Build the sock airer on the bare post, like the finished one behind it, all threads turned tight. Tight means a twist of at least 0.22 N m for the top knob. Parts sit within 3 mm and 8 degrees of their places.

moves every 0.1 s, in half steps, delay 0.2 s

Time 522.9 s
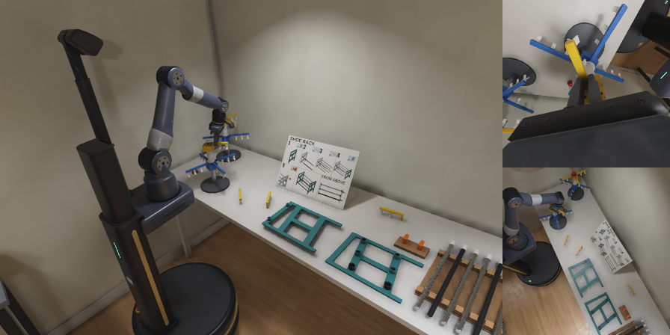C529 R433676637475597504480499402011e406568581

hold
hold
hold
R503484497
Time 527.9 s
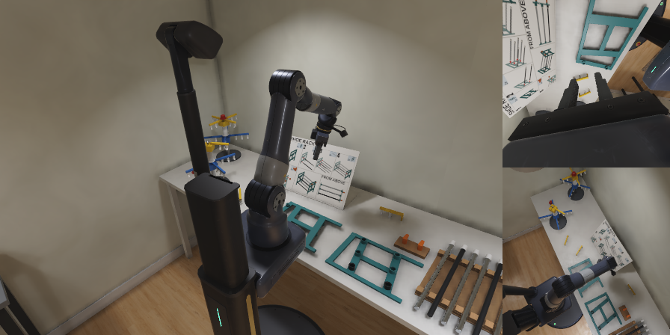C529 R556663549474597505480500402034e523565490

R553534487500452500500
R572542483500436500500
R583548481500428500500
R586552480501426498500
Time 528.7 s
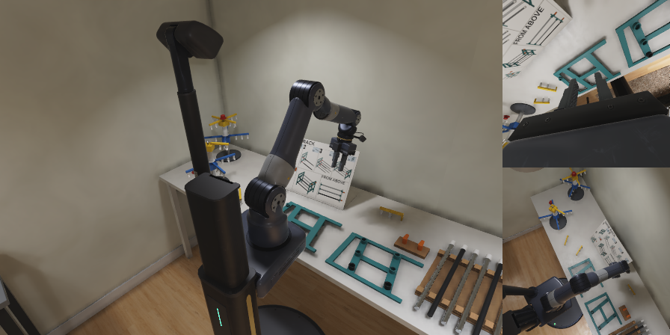C529 R584680543479597485560500420034e544581503

R589550483499426497500
R589550483501426498500
R589552483501424498500
R588550485501424498500
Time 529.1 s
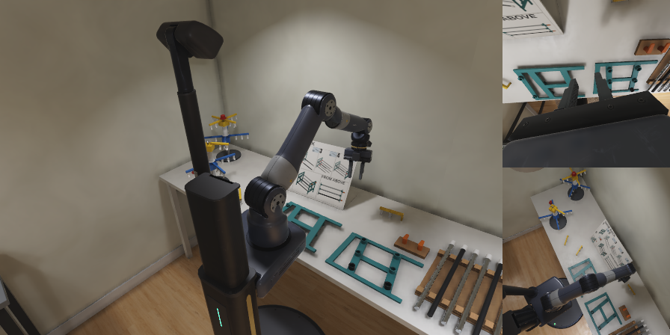C529 R603691539490597476594500465034e554593507

R588550486501424498500
R590550485501424498500
R591550488501424498500
R589550489501426498500
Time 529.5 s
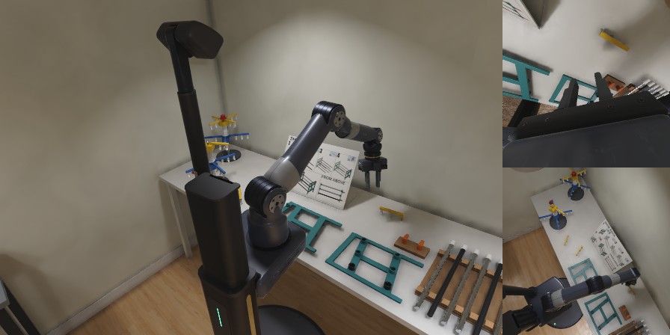C529 R623703536505597475598501522034e563604508

R582556489501430498500
R571560491501438498500
R544556495501460498500
R520546498501482498500
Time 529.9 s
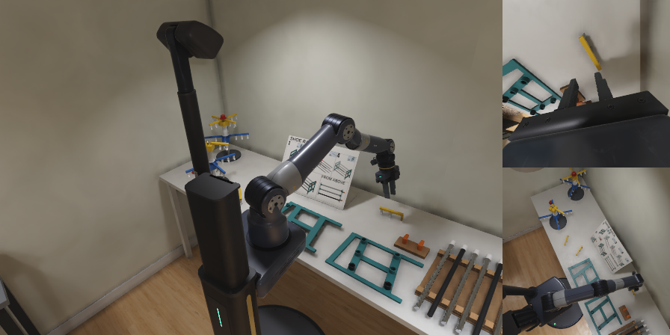C529 R642716533517597481572501569034e571617506

R504526501
hold
R498498499
hold
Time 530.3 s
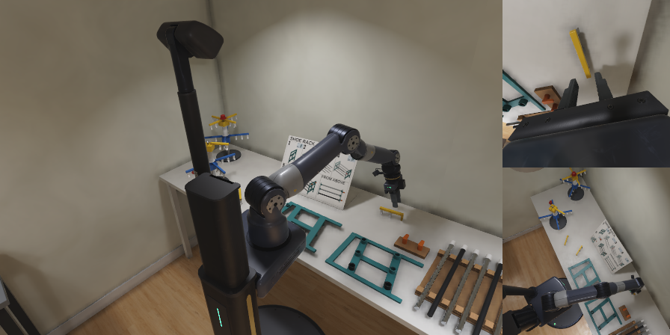C529 R646724533520597483563501578034e573622506

hold
R499516497
R501534498
R501544498
R500546500
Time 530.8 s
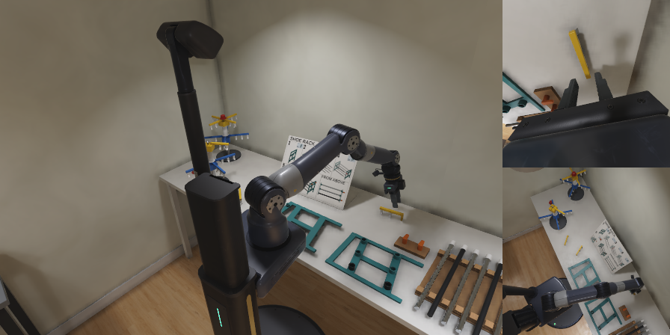C529 R646727533520597483563501578034e574625506

R500542500
R498532499
R499516497
hold
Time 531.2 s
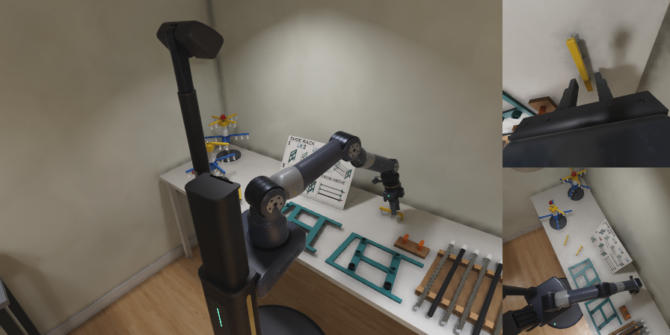C529 R646736533520597483563501578034e575632507

hold
R498498499500502500466
hold
hold
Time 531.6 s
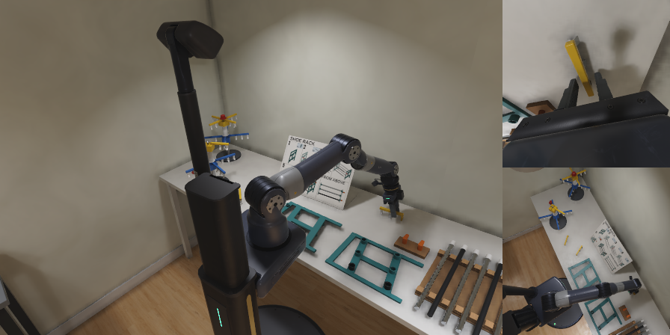C529 R646738533520597483563500578034e575632507

hold
hold
hold
hold
